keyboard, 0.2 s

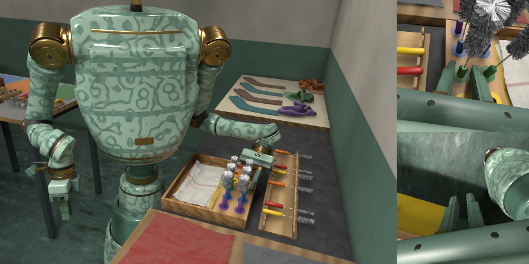R -352 600 671, 2 99 -13, -18 13 97, 15. L 190 580 816, -41 59 -70, -86 0 50, 26. Base. Camera 646, 2 43 90, 100 -5 0

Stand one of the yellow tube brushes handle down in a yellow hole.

L> d4 r6 w8
